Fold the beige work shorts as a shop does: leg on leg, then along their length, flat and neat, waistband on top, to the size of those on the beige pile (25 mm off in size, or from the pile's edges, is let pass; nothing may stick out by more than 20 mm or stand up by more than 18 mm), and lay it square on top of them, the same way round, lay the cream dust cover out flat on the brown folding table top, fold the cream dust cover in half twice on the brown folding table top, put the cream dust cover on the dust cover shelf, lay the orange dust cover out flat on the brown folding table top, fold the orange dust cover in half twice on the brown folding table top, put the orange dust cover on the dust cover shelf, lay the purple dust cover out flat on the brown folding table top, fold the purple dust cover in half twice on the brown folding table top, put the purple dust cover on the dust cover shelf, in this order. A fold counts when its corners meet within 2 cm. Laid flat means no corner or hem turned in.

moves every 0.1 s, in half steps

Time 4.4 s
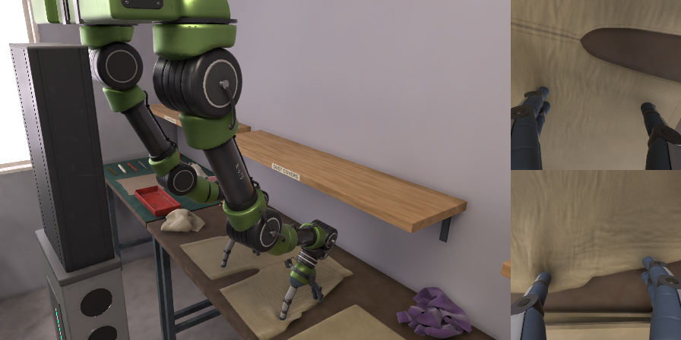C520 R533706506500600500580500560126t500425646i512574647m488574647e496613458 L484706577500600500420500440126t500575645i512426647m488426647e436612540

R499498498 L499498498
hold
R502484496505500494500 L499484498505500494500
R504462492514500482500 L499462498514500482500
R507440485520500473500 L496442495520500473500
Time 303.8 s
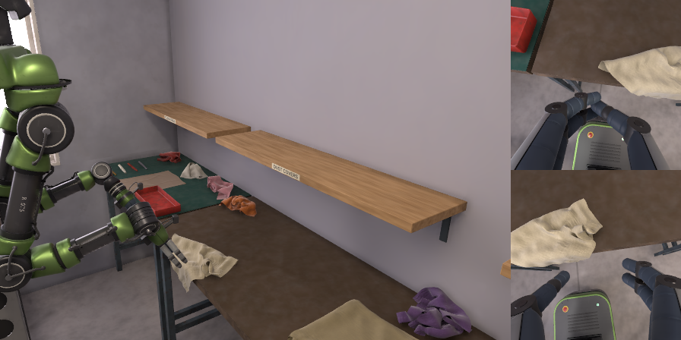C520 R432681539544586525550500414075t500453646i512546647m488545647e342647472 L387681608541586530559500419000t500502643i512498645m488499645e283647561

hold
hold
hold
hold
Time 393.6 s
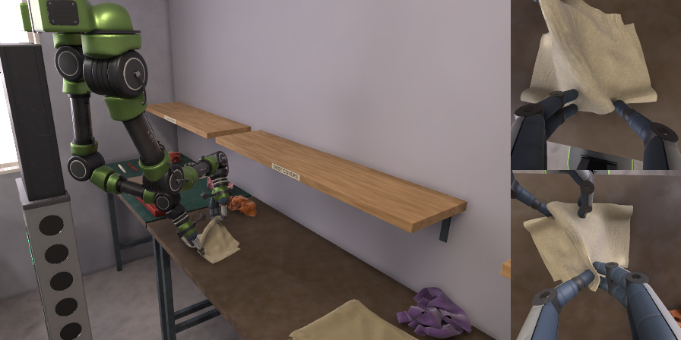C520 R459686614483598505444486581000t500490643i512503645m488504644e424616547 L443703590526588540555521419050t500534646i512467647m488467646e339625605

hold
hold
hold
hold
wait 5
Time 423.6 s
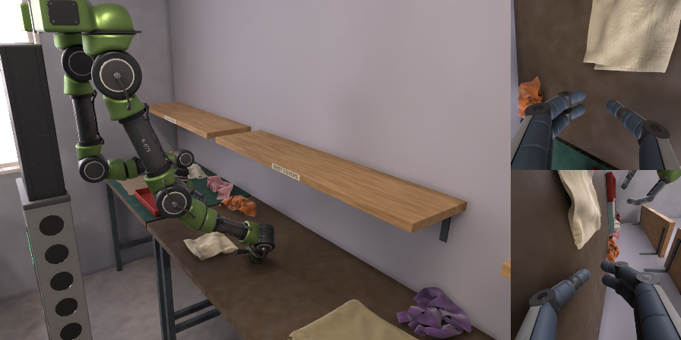C520 R491700590472528592492404527016t500483646i512515646m488516646e436621520 L435686636542590511424542450030t500524645i512477647m488478646e346625602

hold
hold
R493494500490510503500t500496500i500505500m500504500 L505502496498500501500t500504500i500496500m500495500
R487492499481518504500t500487500i500513500m500513500 L511506495497502502500
R482488499472526506500t500486500i500514500m500514500 L515508494495502504500
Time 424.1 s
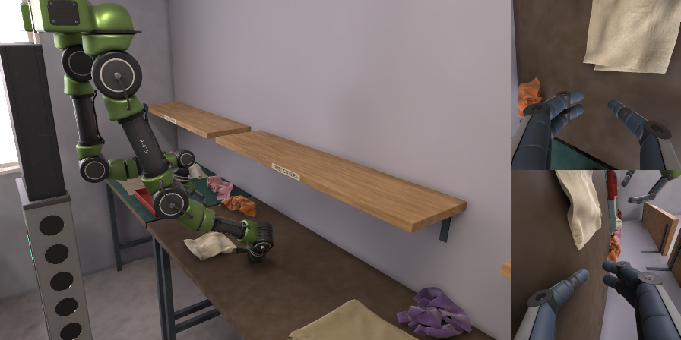C520 R490700590475531592494405531024t500479646i512520646m488520646e432622519 L436686636542590511424541450035t500527645i512474647m488474646e347625603

R479486498470530507500 L517510493494502505500
R480486500467532506500 L516510491494502505500
R480486500467532506500 L516510491494502505500
R480486500467530506500 L517508493492502503500
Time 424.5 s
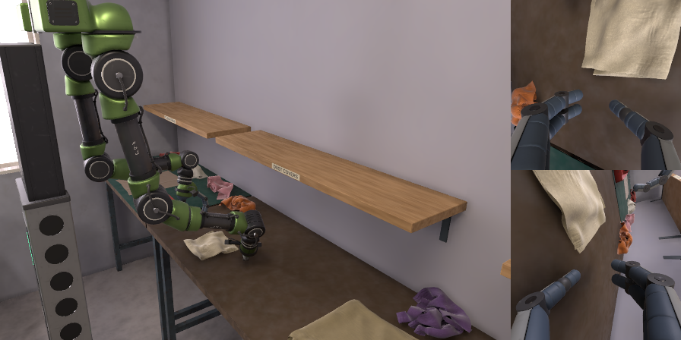C520 R487698590489546588504412547044t500469646i512530646m488530646e421624516 L439688635540591507423538449038t500528645i512473647m488473646e351625605

R480486500467530506500 L517510493492502503500
R480486500467530506500 L520510493492502503500
R480488500467532506500 L519510491494502505500
R480488500467532506500 L519510491494502505500
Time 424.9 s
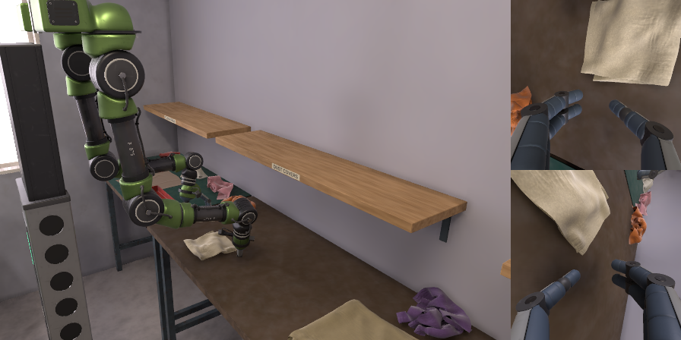C520 R485697590501561579516422561045t500469646i512530646m488530646e415625515 L442690633538592503421534449038t500528645i512473647m488473646e355625606

R481486501467532506500 L517510493494502505500
R481486501467530506500 L517510493494502505500
R480488502469530508500 L519510491492502503500
R479494505472530513500 L521510492492502503500
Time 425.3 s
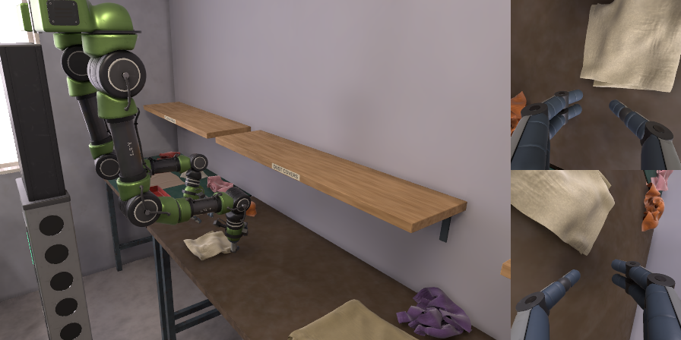C520 R482695590511575566529434569045t500469646i512530646m488530646e413625514 L445692632536593499420530448038t500528645i512473647m488473646e360624608

R481498509476528518500 L521512492492502506500
R482502513481528521500 L524512492492502506500
R483504515482528523500 L524512492492502506500
R482506516483528525500 L526512491492502506500
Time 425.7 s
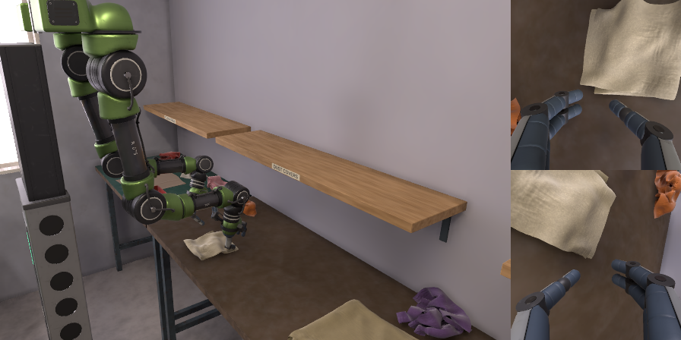C520 R480696591512583554547447571045t500469646i512530646m488530646e416625518 L448694631533594495418526448038t500528645i512473647m488473646e365623610

R482508516483528525500 L526512491492500506500
R482508516484528526500 L526512491492500506500
R482506516483528527500 L524510492492502506500
R482506516483528527500 L524510492490502507500
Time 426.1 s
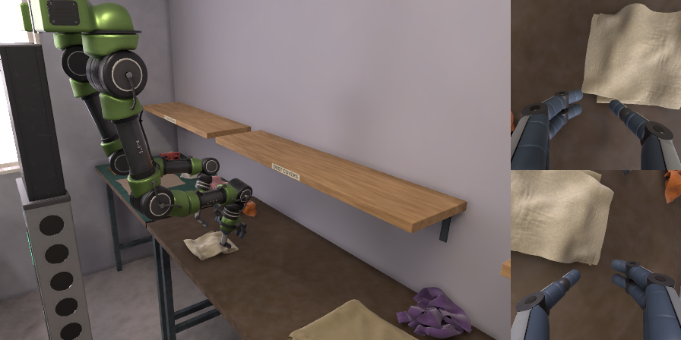C520 R477697593508589545564461566045t500469646i512530646m488530646e421624522 L453696630530595491417520447038t500528645i512473647m488473646e372622613

R483506515483528525500 L526510491490502507500
R482508513483528525500 L526512491490502507500
R481506514483528525500 L525512490492502506500
R482506516483528525500 L525512490492502506500
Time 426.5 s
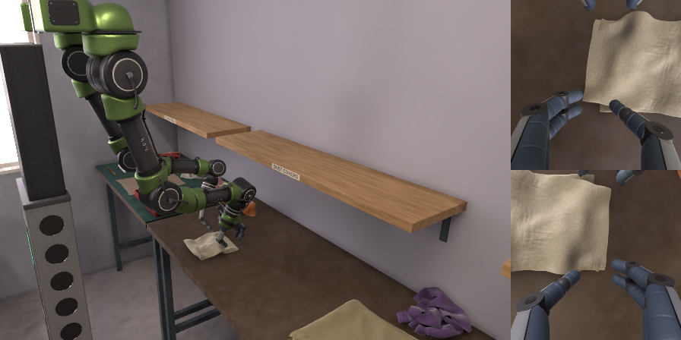C520 R474699596502593536578476558045t500469646i512530646m488530646e426622528 L457698628526596485416514447038t500528645i512473647m488473646e379619615

R483506515483526525500 L523510491492502506500
R488504511489518518500 L515506494
hold
hold
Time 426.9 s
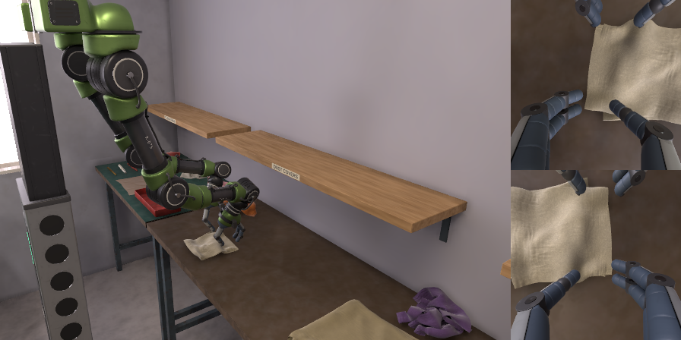C520 R472700597495596529586489550045t500469646i512530646m488530646e430620532 L460700627523596482415510448038t500528645i512473647m488473646e385616617

hold
hold
hold
L499500498
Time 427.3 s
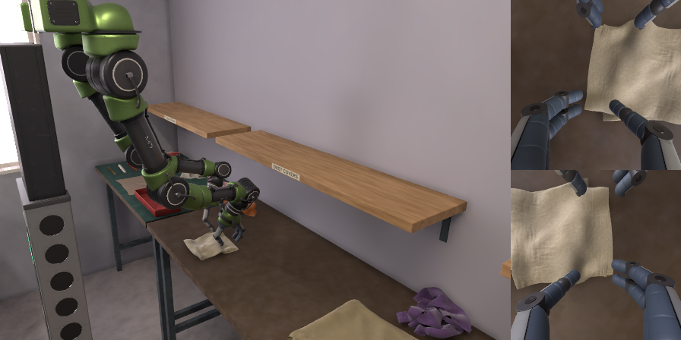C520 R472700597495596529586490550045t500469646i512530646m488530646e430620532 L460699627523596482415510448038t500528645i512473647m488473646e385616617

hold
R499504498 L499504498
R499512498498500501500 L499512498
R497520500 L500518500500500503500
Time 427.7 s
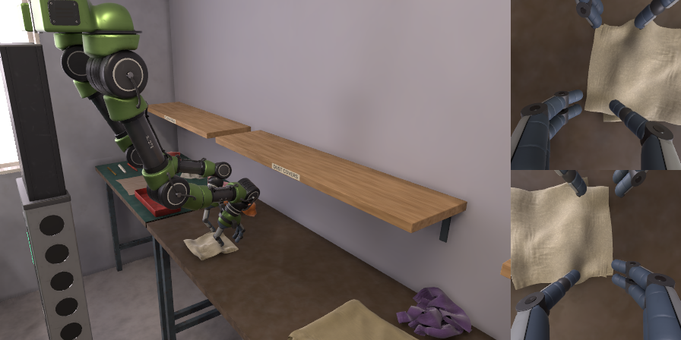C520 R472701597495596529586490550045t500469646i512530646m488530646e430620532 L460700627523596482415510448038t500528645i512473647m488473646e386616617

R498524501500500503500 L500524500
R498526501500500503500 L500524500
R498526501 L498524501498500501500
R498524501498502504500 L498526501
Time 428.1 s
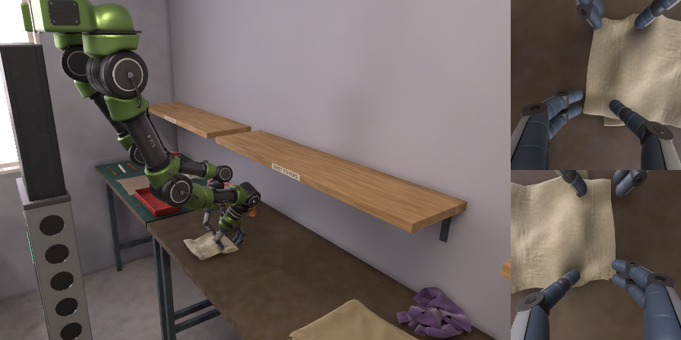C520 R472705598493596528586491550045t500469646i512530646m488530646e432619534 L460704627522596481415509448038t500528645i512473647m488473646e389614619

R498524501 L498526501498500501500
R498520501 L500522500
R497514500
hold
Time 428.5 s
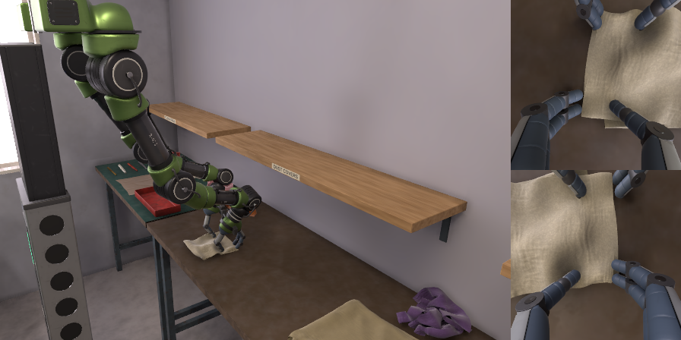C520 R472707598492596527587493549044t500469645i512530646m488530646e435618536 L460707627521596480415508448038t500528645i512473647m488473646e392612620

hold
Lt500501501
hold
hold
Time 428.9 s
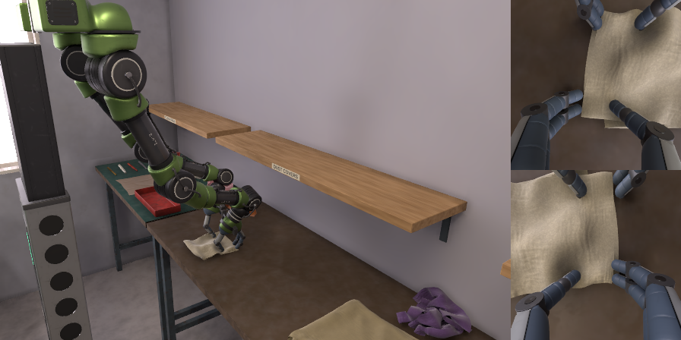C520 R472707598491596527587494549044t500470645i512530646m488530646e435617537 L460707627521596480415507448038t500528645i512473647m488473646e393612620

R499508498t500507500i500492500m500492500 Lt500493501i500509500m500508500
Rt500511500i500489500m500488500 Lt500489501i500512500m500511501
Rt500508500i500489500m500488500 Lt500498500i500513499m500511500
Rt500496500i500488500m500488500 Lt500503500i500506500
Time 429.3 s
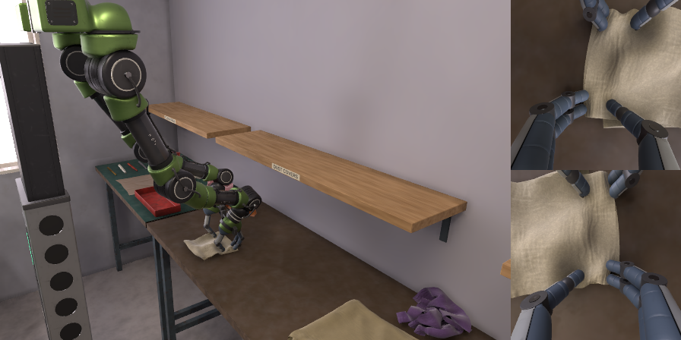C520 R471708598491596527587494549028t500476645i512521646m488521647e435617537 L460707627520596480415507448024t500523646i512483647m488481647e393612620

Rt500501500i500499500m500499500 Li500505500m500506500
Rt500506499i500499499m500497499 Lt500496500i500501500m500501500
Rt500511498i500498498m500496498 Lt500492499i500503499m500503499
Lt500488498i500504498m500504498
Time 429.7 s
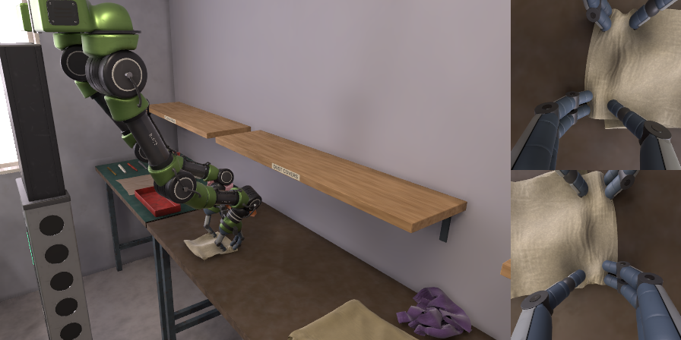C520 R472708598492596527587493549022t500479644i512517646m488518646e435617537 L460707627520596480415507448021t500524645i512487646m488485647e393612620

Rt500506499i500497499
Rm500495500 Li500503498m500504498
Rt500502500i500498500m500495500 Lt500495499i500503499m500504499
Rt500502500i500497500
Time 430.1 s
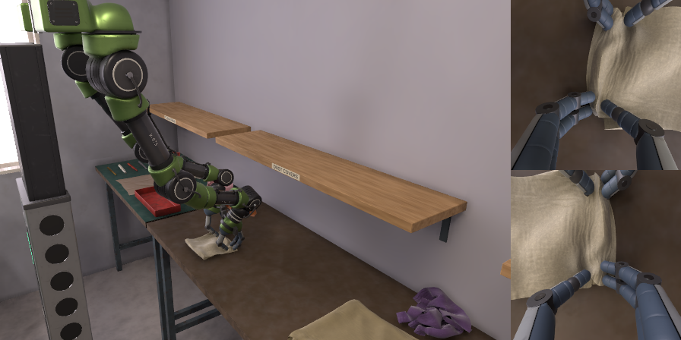C520 R472708598493596528587492549014t500484643i512515645m488516645e435618537 L461708628521596480415508448008t500515643i512491644m488489645e392612620

Rt500502500m500495499 L496502498
R493502497t500502500i500497500 L496498498i500502500m500503500
R495500496t500502500m500494499 Lt500498500
Rt500503499 Li500502500
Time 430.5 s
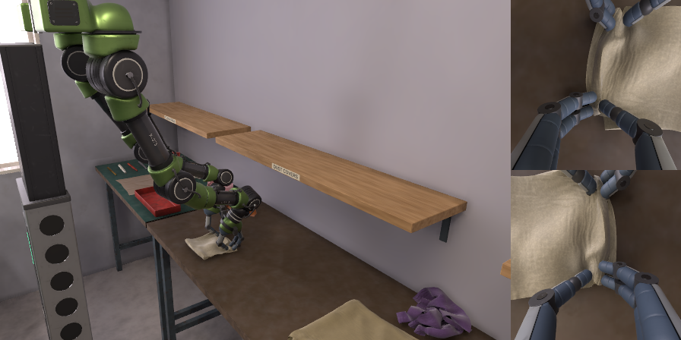C520 R472708598493596528587493549010t500487643i512512645m488514645e435618536 L461708628521596481415508448004t500513643i512493644m488490645e392612620

R496500498i500498500 Lt500498500m500503500
Rt500502500i500498500m500496500 Li500502500
Rt500502500 Lt500497499i500502500m500504499
Ri500498499
Rt500502499i500498499m500496499 Li500502499
Rt500506498i500495498m500493498 Lt500493498i500505498m500507498
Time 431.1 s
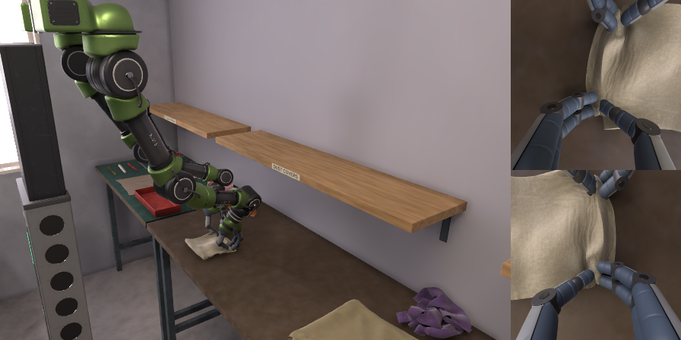C520 R472708598492596527587493549004t500489643i512510645m488510645e435618536 L460708627521596481415508448002t500512643i512494645m488491645e392613620

Rt500512494i500490496m500488495 Lt500487494i500510495m500512495
Rt500513494i500489496m500488495 Lt500485493i500512495m500513494
Lm500514494
R497492500500500497500t500503499i500498500m500495498 L496496498502500499500
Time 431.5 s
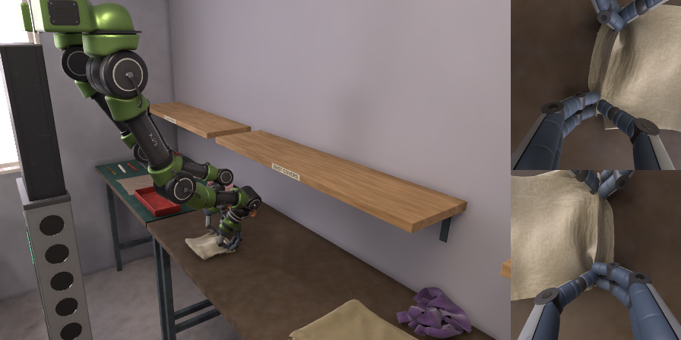C520 R472708598492596527587493549000t500495641i512503642m488506644e435618536 L460707627521596481415508448000t500509643i512496644m488492645e392613620

R493480497504500492500t500500501i500502501m500498500 L492482496504500495500i500511495
R488464494506500488500 L487468492507500490500t500486493
R486454491508500484500i500501501m500497500 L483456490509500486500
R483448490510500483500i500499501 L480450490510500483500t500490496i500508497m500508497
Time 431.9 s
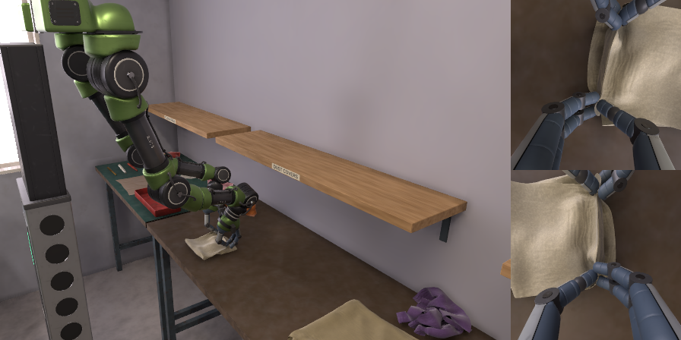C520 R471704598497595530586487549000t500494642i512505644m488507645e429621532 L459704627525595483416513448000t500509642i512496644m488495645e384617617

R484448492511500482500t500502500i500499500m500496499 L480448490511500482500
R487454492510500483500i500498500 L481454491510500483500t500488494i500510495m500510495
R492468496t500503499m500496498 L488468494t500487494i500510495
Rm500495498 Lt500489495i500509496m500509496
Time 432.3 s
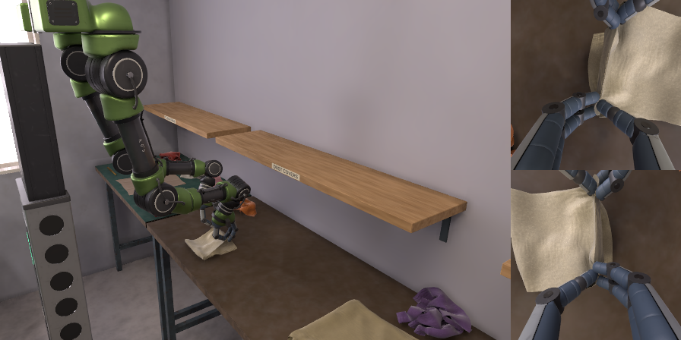C520 R469697597506594535585477548000t500494642i512504644m488506645e422623525 L457697626533594488417523449000t500509643i512496644m488495645e373621612

Rt500503499i500498499 Lt500495499i500504499m500504499
Lt500496499i500503499m500503499
Li500504499
Lt500495498m500505498
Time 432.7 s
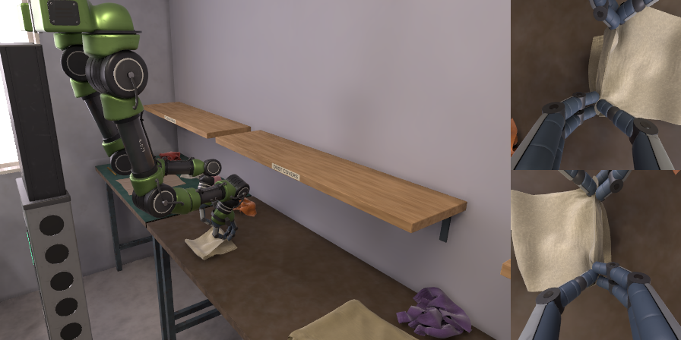C520 R469696597506593535585476548000t500494643i512504644m488506645e421623524 L457696626534593489417524449000t500510643i512496645m488495645e373622612

hold
hold
L496498498i500505498
hold
hold
